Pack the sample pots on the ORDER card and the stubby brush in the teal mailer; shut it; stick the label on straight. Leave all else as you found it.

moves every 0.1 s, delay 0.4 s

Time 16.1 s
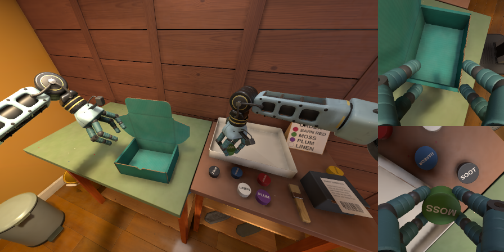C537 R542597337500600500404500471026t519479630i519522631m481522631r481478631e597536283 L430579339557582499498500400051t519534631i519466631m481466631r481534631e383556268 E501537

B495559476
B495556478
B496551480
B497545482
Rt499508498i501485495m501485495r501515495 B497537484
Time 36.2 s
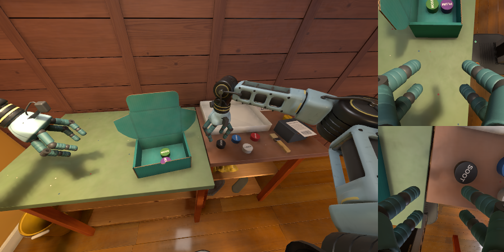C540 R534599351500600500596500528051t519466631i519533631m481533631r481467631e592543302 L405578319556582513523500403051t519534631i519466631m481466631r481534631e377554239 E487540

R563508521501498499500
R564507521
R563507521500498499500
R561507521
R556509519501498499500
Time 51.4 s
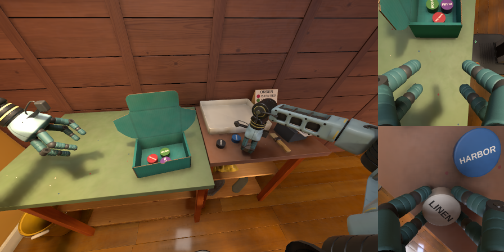C540 R573619352500600500550500587024t519481630i519521631m481524631r481477631e612553286 L405577319556582513523500403051t519534631i519466631m481466631r481534631e377554239 E487540

R435485490500484500500t499510497m500482495r500516495
R435487490500483501500i500486495
R435487490500483501500
R434487490500483501500
R434488490500483500500
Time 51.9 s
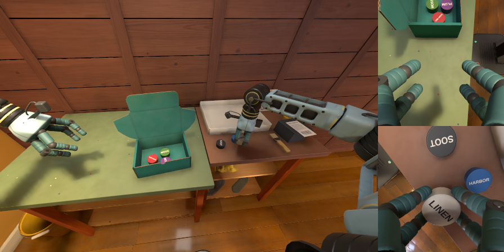C540 R557605350500600500538500593023t519481630i519520630m481523631r481477631e607548291 L405578319556582513523500403051t519534631i519466631m481466631r481534631e377554239 E487540

R434489490500483500500e453491524
R434491490500484501500e450489521
R434493490500484501500e448492518
R435495491500484501500
R436497491500484501500
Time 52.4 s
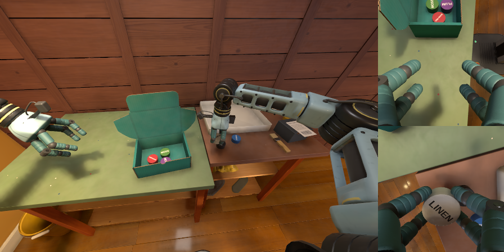C540 R525599346501600500510500599023t519481630i519520630m481523631r481477631e587544305 L405578319556582513523500403051t519534631i519466631m481466631r481534631e377554239 E487540

R441500492500485501500
R457506493500488501500
R474512495501493501500
R490510498501497501500
R498506499
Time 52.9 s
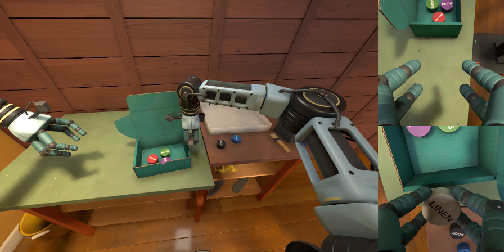C540 R499596342501600500488500599023t519481630i519520630m481523631r481477631e569541311 L405578319556582513523500403051t519534631i519466631m481466631r481534631e377554239 E487540

hold
R501500499
hold
hold
hold
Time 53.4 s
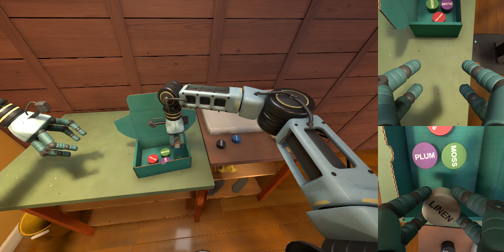C540 R487600340500600500477500597023t519481630i519520630m481523631r481477631e558543312 L405578319556582513523500403051t519534631i519466631m481466631r481534631e377554239 E487540

hold
R503499500
hold
hold
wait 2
R501509499
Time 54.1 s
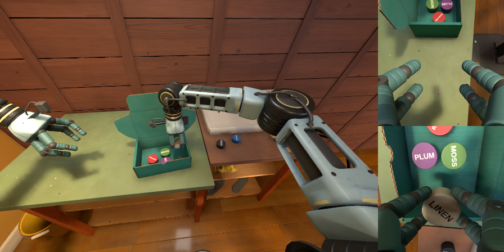C540 R487600340500600500477500597023t519481630i519520630m481523631r481477631e558543312 L405578319556582513523500403051t519534631i519466631m481466631r481534631e377554239 E487540

R502520499
R502534499
R502542499
R502541499
R502535499t500507498i500490497m500487496r500512496
R501526499t500502499i500496499m500496499r500504499
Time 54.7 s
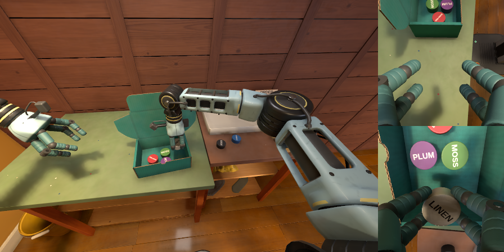C540 R487604341500600500477500597023t519481630i519520630m481523631r481477631e559545312 L405578319556582513523500403051t519534631i519466631m481466631r481534631e377554239 E487540

R501518499t500499500i500501500m500501500r500499500
R501511499t500497500i500503500m500503500r500497500
Rt500495500i500505500m500505500r500495500
Rt500487500i500512500m500511500r500489500
Ri500512500
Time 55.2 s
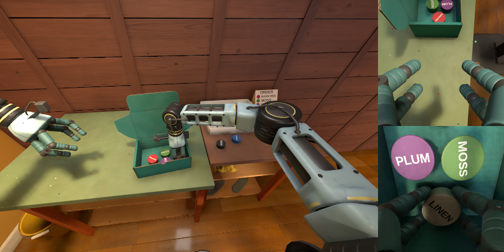C540 R487621340500600500477500597025t519480630i519521631m481524631r481476631e558553313 L405578319556582513523500403051t519534631i519466631m481466631r481534631e377554238 E487540

Rt500493500i500507500m500504500r500495500
Rr500499500
hold
R501497499m500499500
R501488499
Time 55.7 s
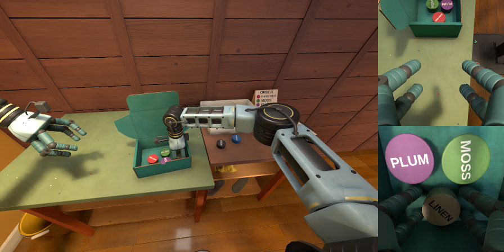C540 R487622341500600500477500597049t519468631i519532631m481534631r481467631e558553313 L405578319556582513523500403051t519534631i519466631m481466631r481534631e377554239 E487540

R501477499
R502460499e500480499
R503447499t500494501i500506501m500506500r500494500
R508440500500503500500t500487501i500513501m500513500r500488500
R516443501500506500500i500512500
R534461503500512500500
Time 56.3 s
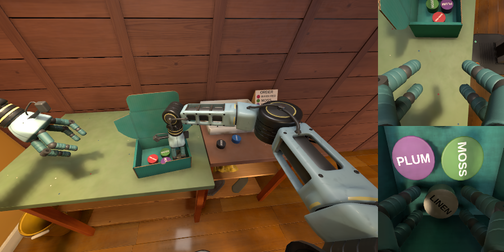C540 R487617340500600500477500597050t519467631i519533631m481534631r481466631e558552313 L405578319556582513523500403051t519534631i519466631m481466631r481534631e377554239 E487540

R551480505499518500500
R563494507499522500500r500498500
R567500508499523500500
R567503508500524499500e549502484
R567505508500524499500e547503481
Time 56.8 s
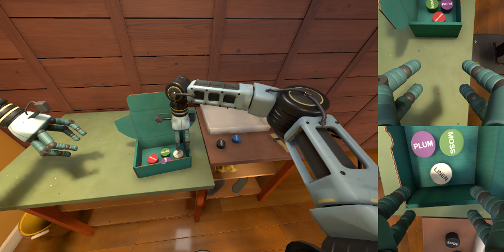C540 R495595341500600501487499599075t519454632i519545631m481545631r481455631e564541311 L405578319556582513523500403051t519534631i519466631m481466631r481534631e377554239 E487540

R567507507500524499500e544505479
R567507507499524500500e542508477
R566508507499524500500e538508476
R566508508500524499500
R566508508500524499500
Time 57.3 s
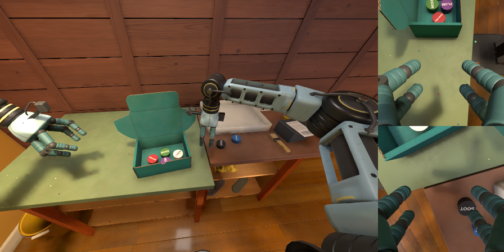C540 R523595345499600501522500598076t519454632i519546631m481546631r481454631e586542305 L405578319556582513523500403051t519534631i519466631m481466631r481534631e377554239 E487540

R566508507500524499500
R566507507500523499500
R565507507500523499500
R565507507500523499500
R565507507500524499500
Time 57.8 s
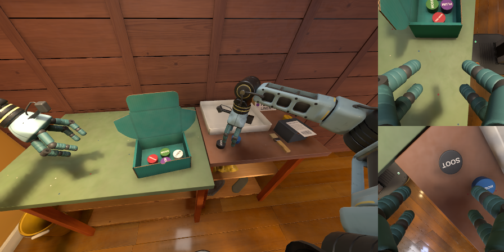C540 R551599349499600500555500583076t519454632i519546631m481546631r481454631e603545294 L405578319556582513523500403051t519534631i519466631m481466631r481534631e377554239 E487540

R565507507500524499500
R565507508500524499500
R565508508500523499500
R565507507500523499500
R563507507500523499500
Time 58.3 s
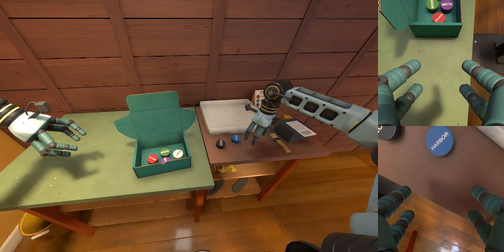C540 R580602353499600500581501559076t519454632i519546631m481546631r481454631e613550284 L405578319556582513523500403051t519534631i519466631m481466631r481534631e376554239 E487540

R558508506501521499500e499500501
R542512505501515499500e498500502
R526515503501509499500e498501503
R511512501e498501503
hold
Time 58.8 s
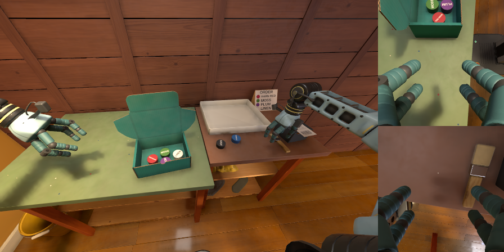C540 R608606356499600499596501527076t519454632i519546631m481546631r481454631e616552280 L405578319556582513523500403051t519534631i519466631m481466631r481534631e376554239 E487540

hold
hold
hold
hold
R499499499
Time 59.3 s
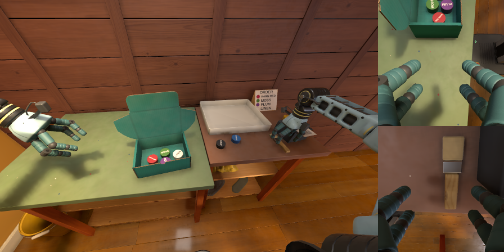C540 R617611357500600500599500516076t519454632i519546631m481546631r481454631e615552281 L405578319556582513523500403051t519534631i519466631m481466631r481534631e376554239 E487540

R498499499
R498499499
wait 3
R498507500
R498515500500501500500
R498522500
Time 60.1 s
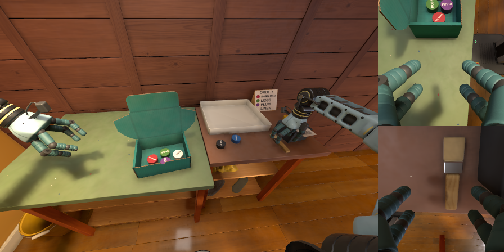C540 R617611357500600500599500516076t519454632i519546631m481546631r481454631e615552281 L405578319556582513523500403051t519534631i519466631m481466631r481534631e376554239 E487540

R499525499
R499524499
R499520499
R499512499
hold
hold
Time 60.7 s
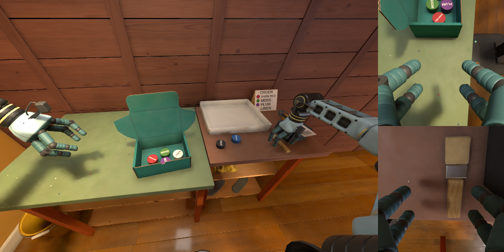C540 R616617358500600500599500515076t519454632i519546631m481546631r481454631e615554281 L405578319556582513523500403051t519534631i519466631m481466631r481534631e376554239 E487540

Rt500499500i500499500
Rt500503500i500493500m500494500r500506500
Rt500503500i500498500m500497500r500502500
Ri500494500m500495500r500506500
Rt500503500i500498500r500503500
Rt500502500i500495500m500496500r500504500
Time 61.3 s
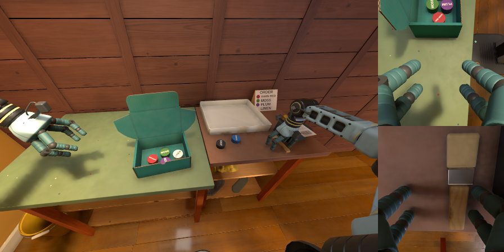C540 R616623358500600500599500515076t519454632i519546631m481546631r481454631e614555282 L405578319556582513523500403051t519534631i519466631m481466631r481534631e376554239 E487540

R500500499t500507499i500489499m500490499r500510499
Rt500501500i500497500m500497500r500503500
Rt500506499i500491499m500491499r500510499
Rt500501500i500503500m500502500r500498500
Rt500504500i500500501m500499500r500500501
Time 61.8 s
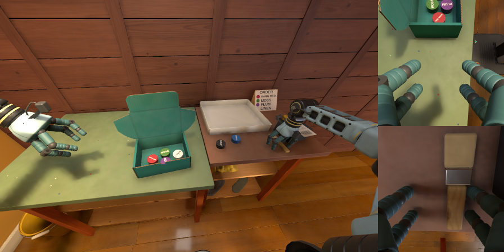C540 R616623358500600500599500515066t519458632i519540631m481541631r481460631e615555282 L405578319556582513523500403051t519534631i519466631m481466631r481534631e376554239 E487540

Rm500501500r500498500
Rt500505500i500497500m500497500r500503500
Rt500503499i500495499m500495499r500506499
Rt500503500i500497500m500497500r500503500
Rt500504499i500493499m500494499r500506499
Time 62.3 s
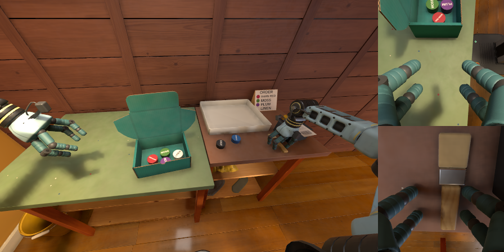C540 R616623358500600500599500515055t519464631i519535631m481535631r481465631e614555282 L405578319556582513523500403051t519534631i519466631m481466631r481534631e376554239 E487540

Rt500504500i500497500m500497500r500502500
R500500499i500495500m500496500r500505500
Rt500503501m500497501
Rt500504501i500496501m500496501r500504501
Rt500504500i500496500m500496500r500504500
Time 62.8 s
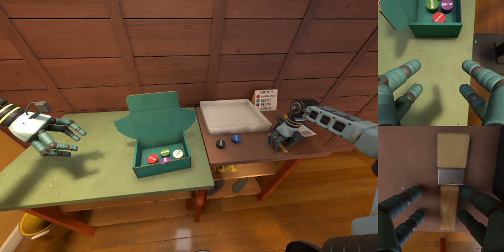C540 R616623358500600500599500515045t519469631i519530631m481530630r481470631e614555282 L405578319556582513523500403051t519534631i519466631m481466631r481534631e376554239 E487540

Rt500505500i500495500m500495500r500504500
Rt500505500i500495500m500495500r500505500
Rt500505500i500495500m500495500r500505500
Rt500505500i500495500m500495500r500505500
Rt500505500i500495500m500495500r500505500
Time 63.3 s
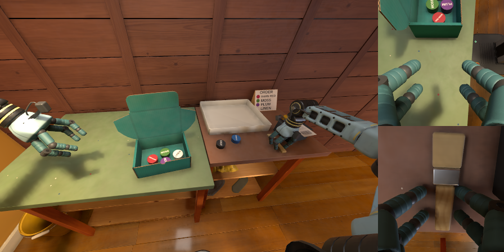C540 R616623358500600500599500515034t519475631i519525631m481525631r481476631e614555282 L405578319556582513523500403051t519534631i519466631m481466631r481534631e376554239 E487540

Rt500503500i500499500m500495500r500500501
Rt500503499i500494498m500495498r500505498
Rt500507497i500487495m500489496r500512495
Rt500511496i500482493m500484494r500518493
Rt500510496r500516494
